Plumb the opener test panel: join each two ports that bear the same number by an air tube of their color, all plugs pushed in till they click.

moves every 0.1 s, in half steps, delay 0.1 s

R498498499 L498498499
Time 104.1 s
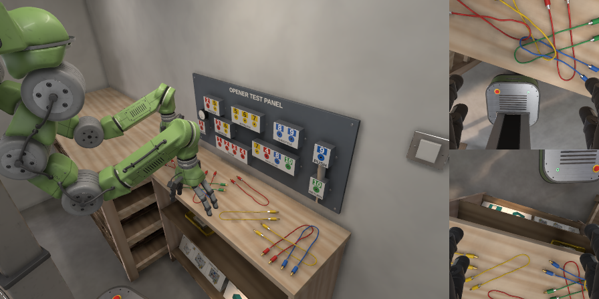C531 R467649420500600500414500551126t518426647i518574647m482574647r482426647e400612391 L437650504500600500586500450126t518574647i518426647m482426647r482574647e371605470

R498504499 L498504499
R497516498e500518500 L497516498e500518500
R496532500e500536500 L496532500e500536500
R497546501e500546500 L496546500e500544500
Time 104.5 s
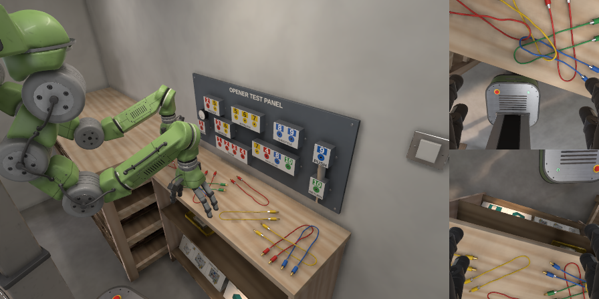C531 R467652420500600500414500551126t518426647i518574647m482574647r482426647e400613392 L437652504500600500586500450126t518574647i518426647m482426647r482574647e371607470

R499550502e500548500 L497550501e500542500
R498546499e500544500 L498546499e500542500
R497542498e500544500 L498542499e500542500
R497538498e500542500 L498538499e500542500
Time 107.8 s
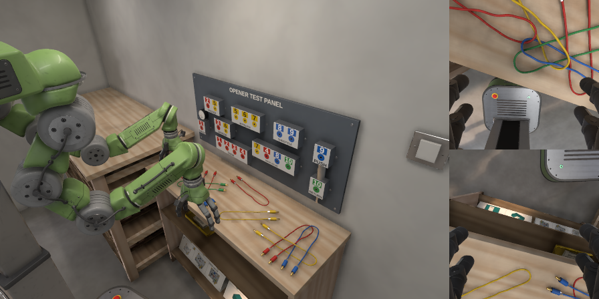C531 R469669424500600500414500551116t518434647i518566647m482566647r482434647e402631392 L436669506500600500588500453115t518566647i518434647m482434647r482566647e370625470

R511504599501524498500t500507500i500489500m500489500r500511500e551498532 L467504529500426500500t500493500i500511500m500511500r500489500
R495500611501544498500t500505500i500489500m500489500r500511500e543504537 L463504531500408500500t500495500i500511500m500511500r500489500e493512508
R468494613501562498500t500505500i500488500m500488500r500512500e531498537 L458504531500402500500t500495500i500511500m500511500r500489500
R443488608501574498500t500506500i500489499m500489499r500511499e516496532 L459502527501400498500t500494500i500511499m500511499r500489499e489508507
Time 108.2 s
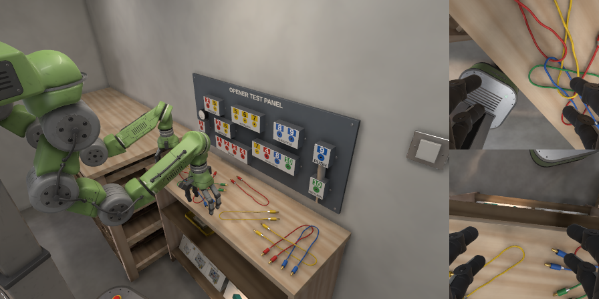C531 R471670446500600499428501570094t518443647i518553647m482553647r482447647e412630399 L430670512500600500599500510093t518557647i518447647m482447647r482553647e367627472

R422486598503578499500t500507500i500489494m500489494r500511494e503492527 L459504522500400500500t500493500i500511494m500511494r500489494
R413486588503578499500t500508500i500488488m500488488r500512488e497486524 L461504519500400500500t500492499i500512489m500512489r500488489
R409496583503578499500t500509498i500487485m500487485r500513485e497496528 L464506518502400501500t500491498i500513485m500513485r500487485e491506504
R411508580502578501500t500509495i500489489m500489489r500511489 L467506517502400501500t500491495i500511489m500511489r500489489e484506504
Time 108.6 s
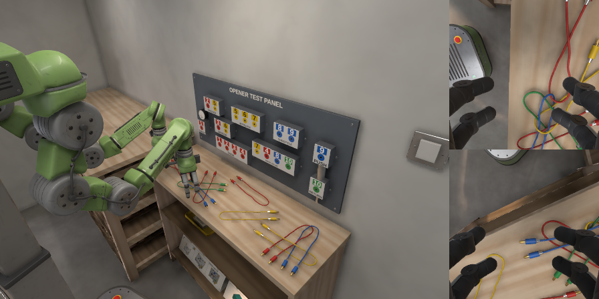C531 R457668465501600499471501596073t518451647i518539641m482539641r482461641e414628405 L422671517500600500572500569073t518549647i518461642m482461642r482539642e362630474

R427532568502574501500t500509491i500489494m500489494r500511494 L472506516500400500500t500491492i500511494m500511494r500489494
R448552553502564501500t500510488i500490498m500490498r500510498 L473508514500400500500t500490488i500510498m500510498r500490498
R471548529503542499500t500512489i500495500m500495500r500505500 L477506515500400500500t500488488i500506499m500506499r500494499
R487534511503522499500t500510493i500495500m500495500r500505500 L478506513500400500500t500490493i500505500m500505500r500495500
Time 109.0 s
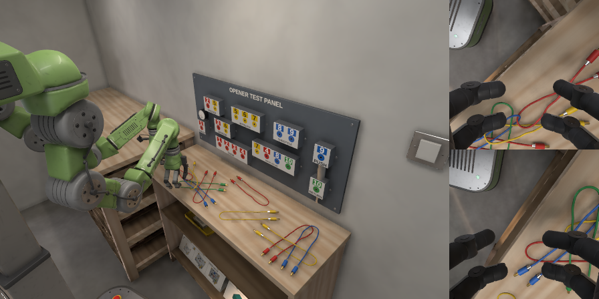C531 R441676481500600498527501596043t518465636i518524630m482524630r482476630e413633412 L415673521500600500496500600043t518535636i518476631m482476631r482524631e358632474

R496516500t500508496 L481506512500402500500t500492497i500503500m500503500r500497500
R498504496t500507499 L485508514500400500500t500493499
R499500497502500501500t500504499i500497499m500497499r500503499 L487508518500398500500t500496499i500503499m500503499r500497499
Rt500510496i500487493m500487493r500513493 L489510519500400500500t500490496i500513494m500513494r500487494
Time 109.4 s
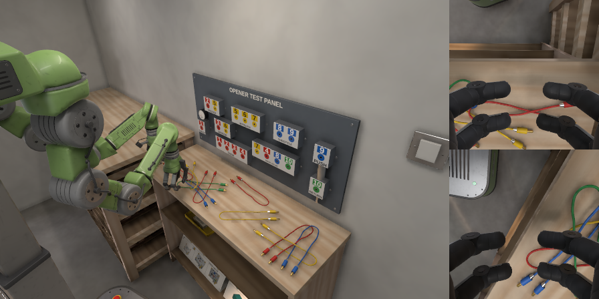C531 R440680481500600499533500594029t518476631i518521630m482521630r482479630e413636412 L412675525500600500429500570029t518524631i518479631m482479631r482521631e356632475

Rt500503500i500500501m500500501r500500501 L491512523500400500500t500497500i500500501m500500501r500500501
Rt500505498i500493497m500493497r500507497 L493514524500400500500t500495498i500507497m500507497r500493497
Rt500498502i500507503m500507503r500493503 L492514525500400500500t500502502i500493503m500493503r500507503
Ri500505502m500505502r500495502 L492516525500400500500
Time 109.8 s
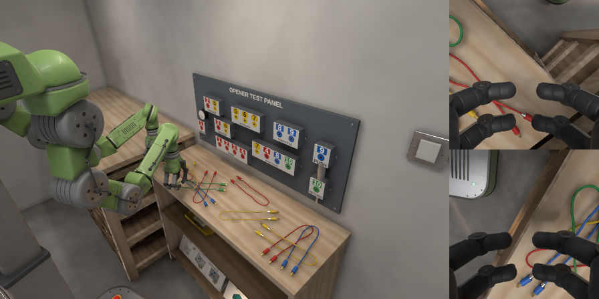C531 R440680482500600500533500594017t518482629i518515628m482515628r482485628e413636412 L410678530500600499400500502017t518518629i518485629m482485629r482515629e356632477

L495518527501400498500i500494502m500494502r500506502
L495522527501402498500
L495524525500416500500
L494526518500436500500
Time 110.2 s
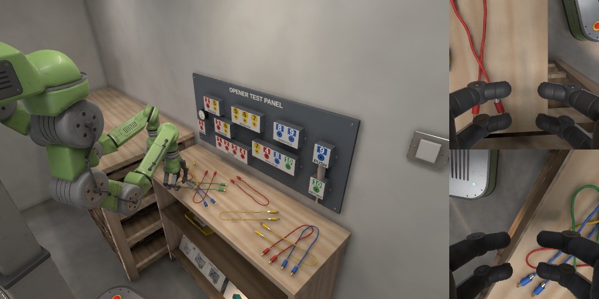C531 R440680481500600500533500594025t518480630i518520631m482520631r482480631e413636412 L409683536500600499424499435025t518520631i518480630m482480630r482520630e356630481

L497518510503464499500
L499512502503486499500
hold
hold
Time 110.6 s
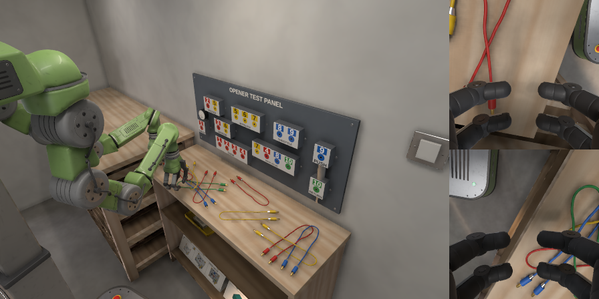C531 R440680482500600500533500594025t518480630i518520631m482520631r482480631e413636412 L409687538500600500441500419025t518520631i518480630m482480630r482521630e356629482

L497498498
hold
hold
hold
hold
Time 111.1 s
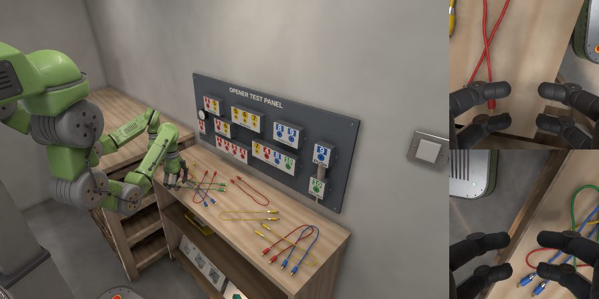C531 R440680482500600500533500594025t518480630i518520631m482520631r482480631e413636412 L409687538500600500441500419025t518520631i518480630m482480630r482521630e356629482

R498498496 L498496496
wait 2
R498498499
hold
B501497497
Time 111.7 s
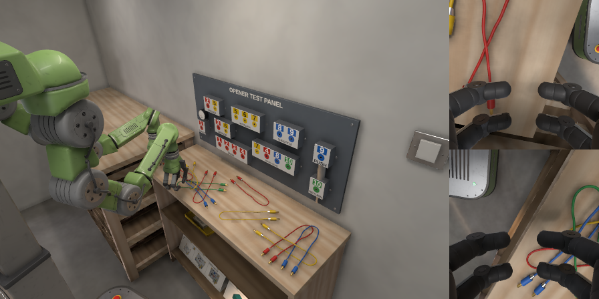C531 R440680481500600500533500594025t518480630i518520631m482520631r482480631e413636412 L409686538500600500441500419025t518520631i518480630m482480630r482521630e356630482

B504488489
B508475477
L506500497 B512463465
B514453456
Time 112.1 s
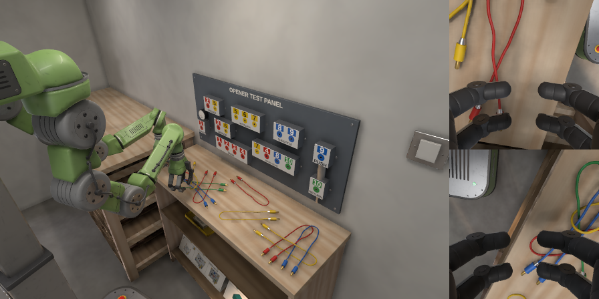C531 R449679476501600499537500593025t518480630i518520631m482520631r482480631e419636409 L421686534501600500437500422025t518520631i518480630m482480630r482521630e364630480

B516446450
B517443448
L496496495500500500500 B516445449
B514449452
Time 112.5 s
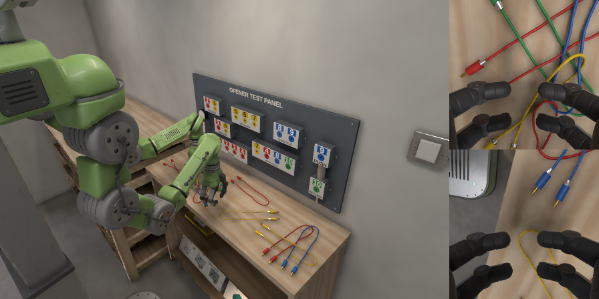C531 R485680453500600500551500586025t518480630i518520631m482520631r482480631e441636393 L466687515500600500426500432025t518520631i518479630m482480630r482521630e398629472

B512457459
B510466468
B507478479
hold
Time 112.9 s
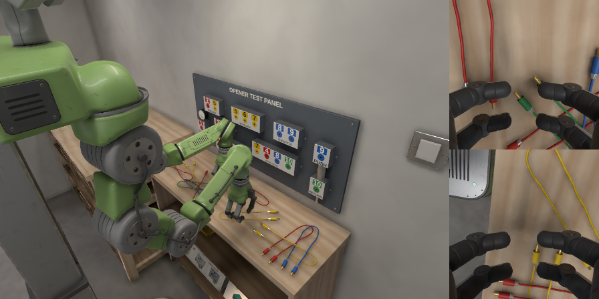C531 R508680433500600500560500580025t518480630i518520631m482520631r482480631e459636376 L496686496500600500419500441025t518520631i518479630m482480630r482521630e425630460

hold
hold
hold
hold
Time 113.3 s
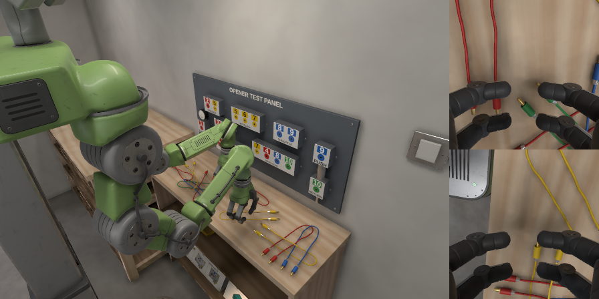C531 R507679433500600500561500579025t518480630i518520631m482520631r482480631e460636375 L496687496500600499419500442025t518520631i518479630m482480630r482521630e428630459

hold
hold
hold
hold
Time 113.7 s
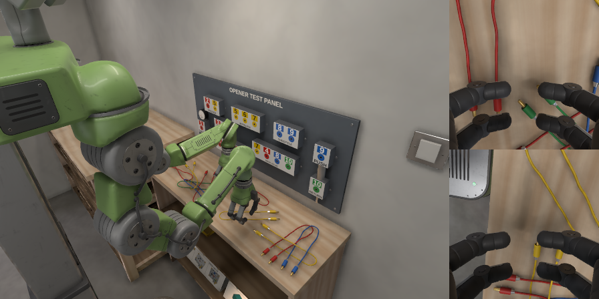C531 R509680432500600500561500579025t518480630i518520631m482520631r482480631e461636375 L497687495500600500419500442025t518520631i518479630m482480630r482521630e429629459

hold
R497498501 L503498506
R499500502 L513498513
L525498521
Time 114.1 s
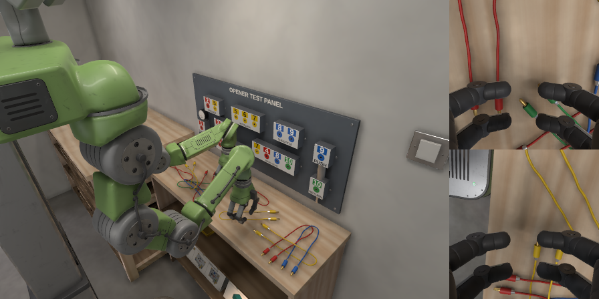C531 R508679432500600500561500579025t518480630i518520631m482520631r482480631e461636375 L497686497500600500419500442025t518520631i518479630m482480630r482521630e429629459

R499500502 L531500530
R499498502 L528498528
L518498517
L505498508
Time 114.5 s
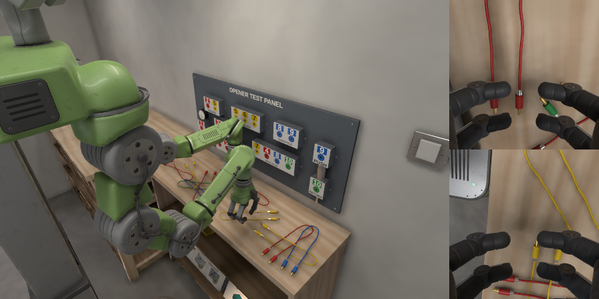C531 R508680433500600500561500579025t518480630i518520631m482520631r482480631e461636375 L504687502499600499419499442025t518520631i518479630m482481630r482521630e436622464

hold
Lm500496501
hold
Lm500495501
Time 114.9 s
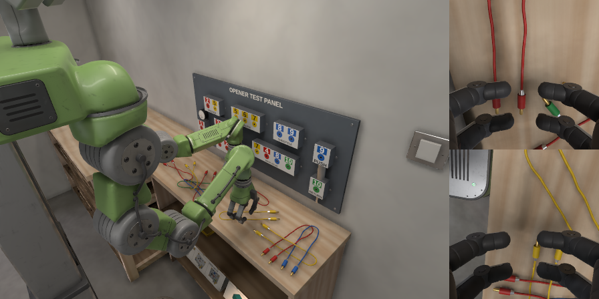C531 R508680433500600500561500579025t518480630i518520631m482520631r482480631e461636375 L504687502500600500419500442025t518520631i518479630m482482630r482521630e437621464

hold
R500500500 L502498501m500495501
R499502502 L504500500m500494501
R501504503500502500500 L506502497500502500500
R502504501 L508504495499504502500m500494500
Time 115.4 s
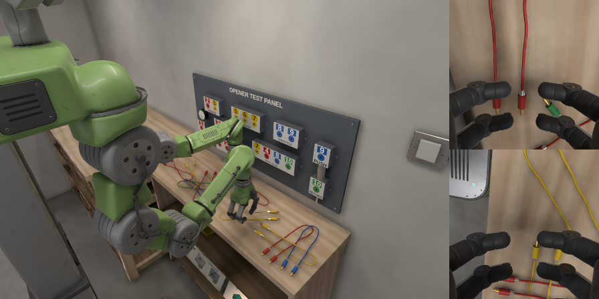C531 R508680433500600500561500579025t518480630i518520631m482520631r482480631e461636375 L504687502501600500419501441025t518520631i518479630m482481631r482521630e436621464

R502504501 L508502495m500494500
hold
Lm500494500
hold
Lm500494501
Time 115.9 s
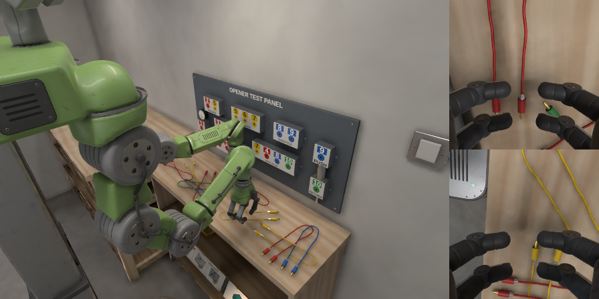C531 R508681433500600500561500579025t518480630i518520631m482520631r482480631e461636376 L504688501501600500419501442025t518520631i518479630m482480630r482521630e437622464

Lm500493501
R501500498
hold
R501502498
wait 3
L505500496
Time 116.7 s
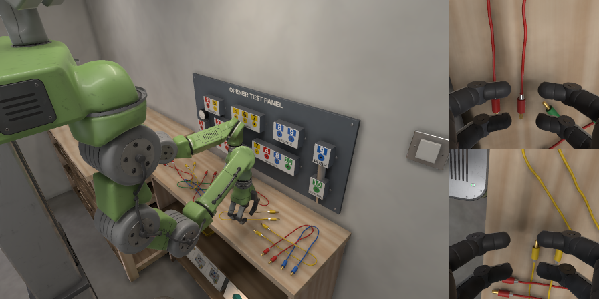C531 R509681433500600500562500579025t518480630i518520631m482520631r482480631e461636375 L504688501501600500419501441025t518520631i518479630m482480631r482521630e436622464

L503506490
L503520488
L502532489
L501540494m500498500
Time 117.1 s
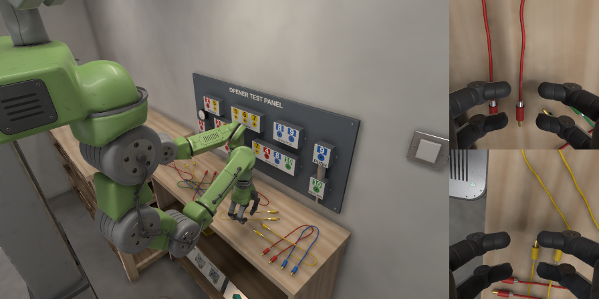C531 R509681433500600500562500579025t518480630i518520631m482520631r482480631e461636375 L505691499501600500418501442025t518520631i518479630m482475631r482521630e437622463

R498498499 L500542496500500500500m500503500
L498530496m500505500
L497518498
hold
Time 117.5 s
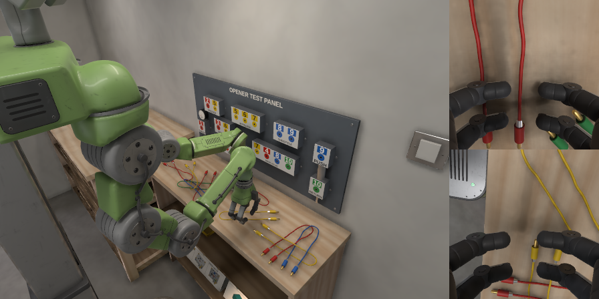C531 R509681433500600500562500579025t518480630i518520631m482520631r482480631e461636375 L506699499500600500418500442025t518520631i518479630m482477631r482521630e439620463

hold
Lm500501500
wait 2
R498498499 L497500498
L497504498
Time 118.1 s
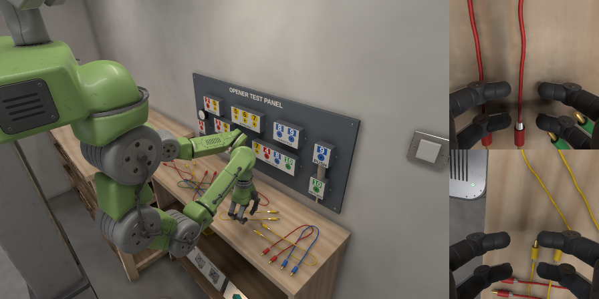C531 R509681433500600500562500579025t518480630i518520631m482520631r482480631e461636375 L506700499500600500418500442025t518520631i518479630m482479631r482521630e439620464

L497504498
L498504499
L498504499
L498504499
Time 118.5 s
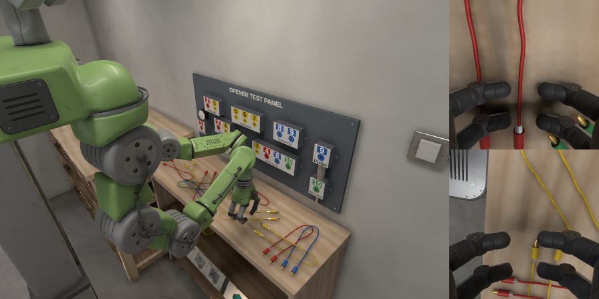C531 R509681433500600500562500579025t518480630i518520631m482520631r482480631e461636375 L506701499500600500418500442025t518520631i518479630m482479631r482521630e439619464

L497504498
L496504500
L496506500
L496508500
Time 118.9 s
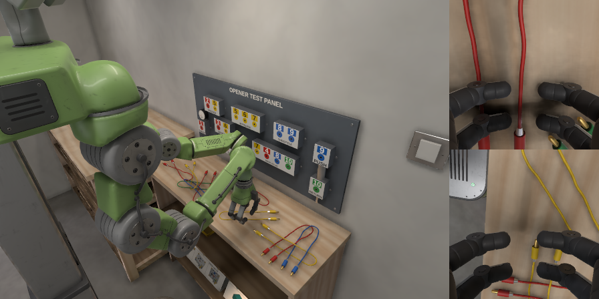C531 R509681433500600500562500579025t518480630i518520631m482520631r482480631e461636375 L506702499501600500418501442025t518520630i518480630m482480630r482521630e439619464

L497498498
Lr500500501
hold
hold
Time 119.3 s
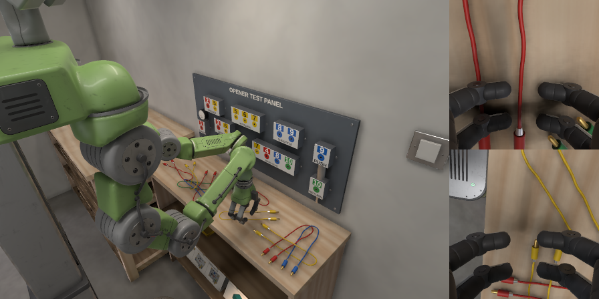C531 R509681433500600500562500579025t518480630i518520631m482520631r482480631e461636375 L506702499500600500418500442025t518520631i518480630m482480631r482521630e439619464

Lm500499500
hold
hold
hold
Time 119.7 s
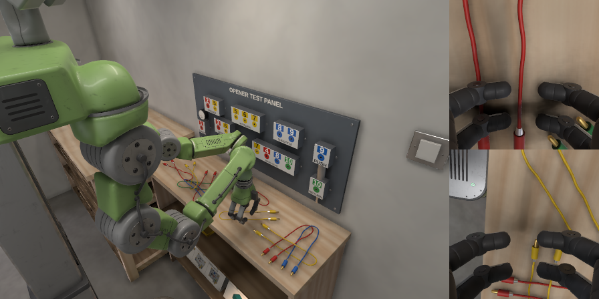C531 R509681433500600500562500579025t518480630i518520631m482520631r482480631e461636375 L506702499500600500418500442025t518520631i518480630m482479631r482520631e439619464

hold
L496500502t500496500i500504500m500504500r500496500
L497500505t500495500i500505500m500505500r500495500
L497500505
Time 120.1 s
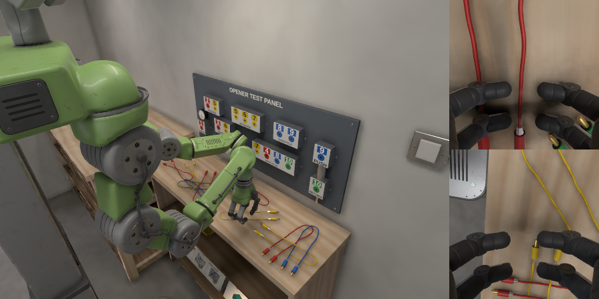C531 R509681433500600500562500579025t518480630i518520631m482520631r482480631e461636375 L506702499500600500418500442021t518518630i518481630m482481631r482519630e440619464

L497500505t500497500i500505500m500505500r500495500
Lt500498500i500505500m500505500r500495500
Lt500498500m500505500r500495500
Lt500497500i500505500m500505500r500495500
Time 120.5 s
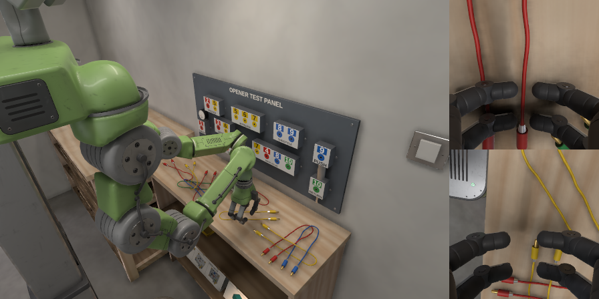C531 R509681433500600500562500579025t518480630i518520631m482520631r482480631e461636375 L506702500500600500418500442011t518514630i518487630m482486630r482513630e440618465

Lt500497500i500505500m500505500r500495500
Lt500496500i500505500m500505500r500495500
Lt500496500i500505500m500505500r500495500
Lt500496500i500505500m500505500r500495500
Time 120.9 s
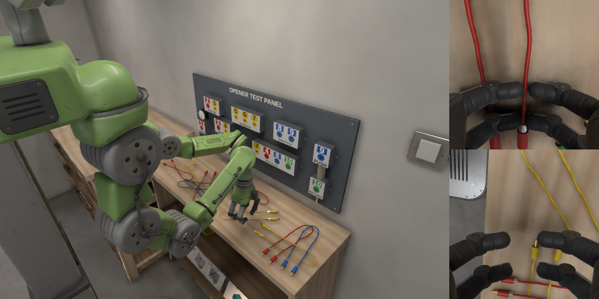C531 R509681433500600500562500579025t518480630i518520631m482520631r482480631e461636375 L506702500500600500418500442002t518511630i518492630m482491631r482508631e440618465

Lt500496500i500505500m500500499r500499500
Lt500495500i500505500m500500499r500500499
Lt500495499i500506499
Lt500497498i500505497m500506498r500495498
